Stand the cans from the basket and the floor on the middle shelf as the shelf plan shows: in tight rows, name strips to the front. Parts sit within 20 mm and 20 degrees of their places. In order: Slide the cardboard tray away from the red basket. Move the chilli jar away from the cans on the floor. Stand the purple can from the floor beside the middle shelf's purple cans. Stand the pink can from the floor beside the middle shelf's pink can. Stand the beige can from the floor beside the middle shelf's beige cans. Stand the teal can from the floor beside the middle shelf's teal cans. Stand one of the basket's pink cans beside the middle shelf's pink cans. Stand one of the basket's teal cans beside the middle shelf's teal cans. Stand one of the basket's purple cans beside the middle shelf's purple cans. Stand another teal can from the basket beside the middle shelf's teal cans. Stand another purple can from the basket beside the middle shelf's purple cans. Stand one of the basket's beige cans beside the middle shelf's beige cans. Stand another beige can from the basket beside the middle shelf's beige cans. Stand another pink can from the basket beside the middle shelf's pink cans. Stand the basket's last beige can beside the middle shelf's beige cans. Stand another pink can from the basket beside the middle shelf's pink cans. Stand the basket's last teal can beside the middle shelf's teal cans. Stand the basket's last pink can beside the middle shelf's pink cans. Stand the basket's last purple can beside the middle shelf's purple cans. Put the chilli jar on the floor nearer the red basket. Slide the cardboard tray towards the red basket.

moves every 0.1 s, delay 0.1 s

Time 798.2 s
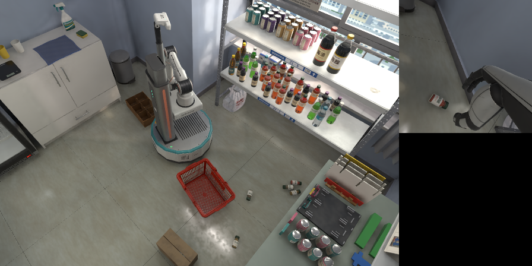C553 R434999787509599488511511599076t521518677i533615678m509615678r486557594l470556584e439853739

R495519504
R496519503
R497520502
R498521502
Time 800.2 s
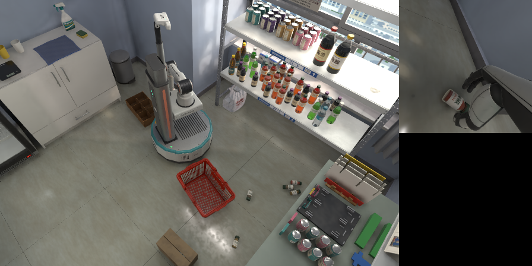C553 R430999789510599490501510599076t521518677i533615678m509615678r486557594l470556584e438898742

R500514500
R500512500t500504500i500497500m500497500
R500510500t500509500i500492500m500492500
R500508500t500513500i500488500m500488500
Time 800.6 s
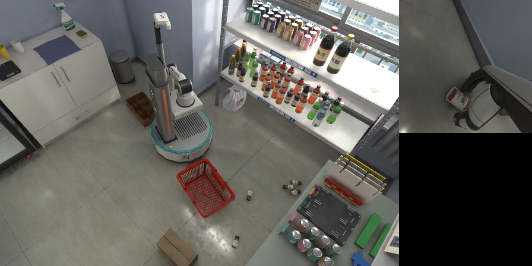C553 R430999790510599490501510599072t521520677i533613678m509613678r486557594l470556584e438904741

R500504500t500511500i500488500m500488500
Rt500510500i500488500m500488500
Rt500509500i500489500m500489500
Rt500503499i500500499m500500499r500500499l500500499
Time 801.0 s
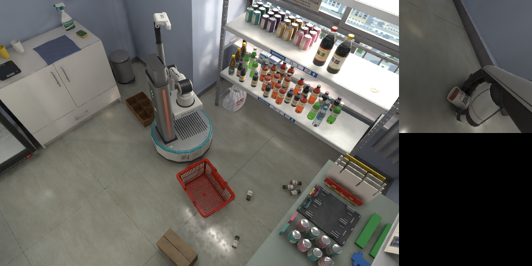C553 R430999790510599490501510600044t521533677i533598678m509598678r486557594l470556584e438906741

Rt501511497i499498499m500498498r500500496l500500497
Rt502522493i499493497m499493496l501500496
Rt502523493i499489497m499489496r500500496l501501496
Rt502525493i499484496m499484495r500500496l501501496
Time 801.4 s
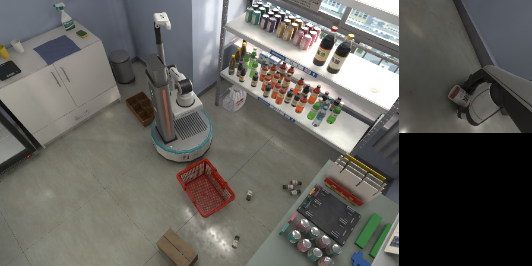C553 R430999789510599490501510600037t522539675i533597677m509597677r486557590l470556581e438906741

Rr500500496
Rr500501496l501501497
Ri498487497m500487496r500501496l500501497
R500493500t501526493r500501496l500501497
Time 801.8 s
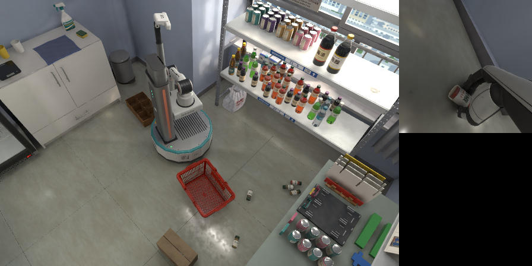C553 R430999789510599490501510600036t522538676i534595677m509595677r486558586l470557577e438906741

R499486500
R499481501r499501497l500501497
R500476501
R500469500
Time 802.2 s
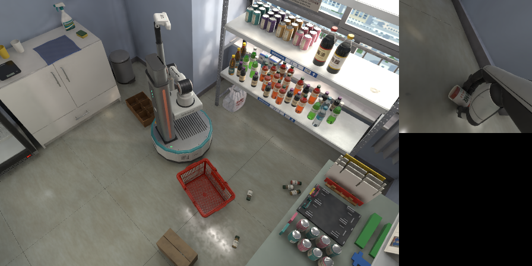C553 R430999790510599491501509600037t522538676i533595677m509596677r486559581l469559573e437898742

R500462500r500502498l500501499
R500457500
R500454500
R500455500
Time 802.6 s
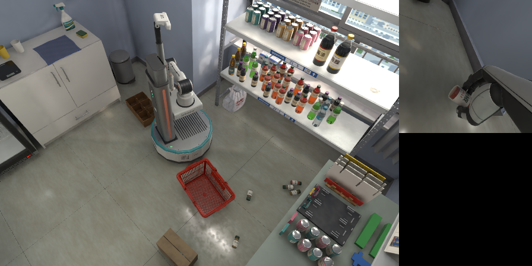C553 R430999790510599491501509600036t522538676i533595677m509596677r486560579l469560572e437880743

R500460500
R500470500
R500480500
R501490499
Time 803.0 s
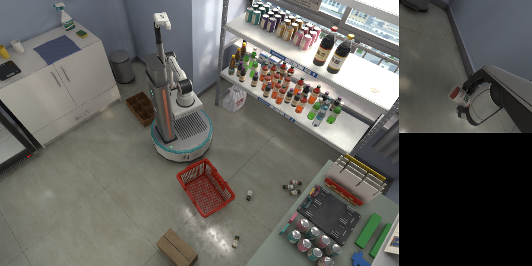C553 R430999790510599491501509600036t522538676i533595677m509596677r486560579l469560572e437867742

hold
hold
hold
B499500500
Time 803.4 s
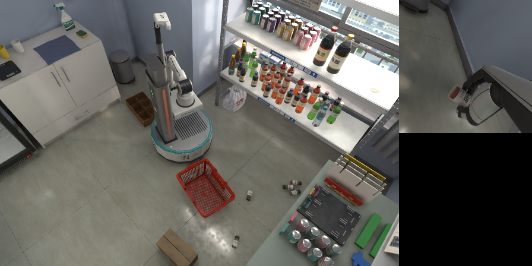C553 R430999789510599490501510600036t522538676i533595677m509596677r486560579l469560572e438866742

B494498492
B484494478
R500499500 B473490464
B463487451
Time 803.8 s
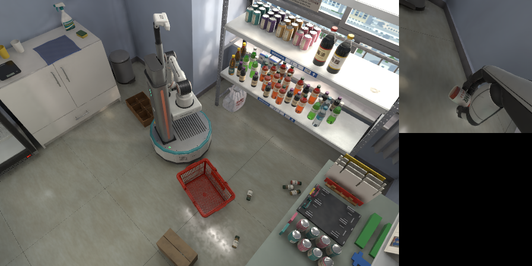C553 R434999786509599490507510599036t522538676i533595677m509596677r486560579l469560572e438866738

B454484440
B449483433
B447483429
B449484431
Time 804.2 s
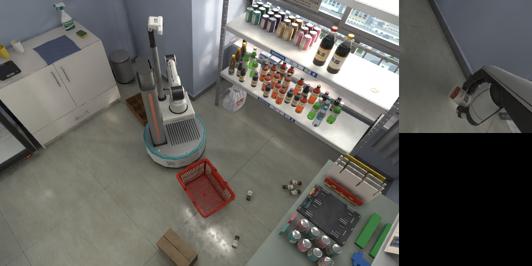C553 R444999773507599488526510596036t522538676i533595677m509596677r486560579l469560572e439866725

B452484435
B456485442
B465488453
B476492467
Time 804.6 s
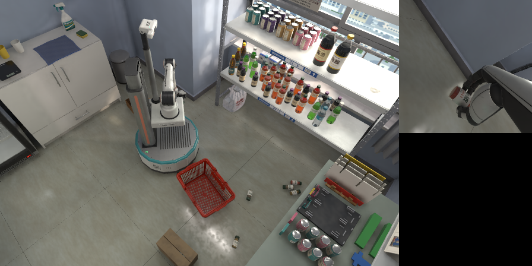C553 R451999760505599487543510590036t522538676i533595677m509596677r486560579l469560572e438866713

B487495482
B494496491
B492492485
B485484472
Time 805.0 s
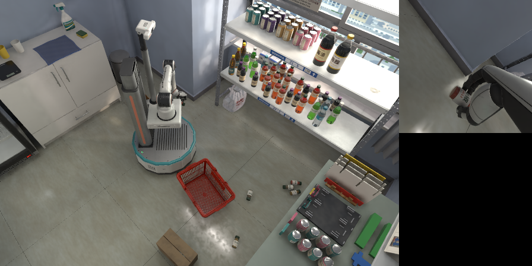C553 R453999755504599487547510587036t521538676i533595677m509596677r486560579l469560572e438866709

B476475458
B469468446
B464464437
B461462432
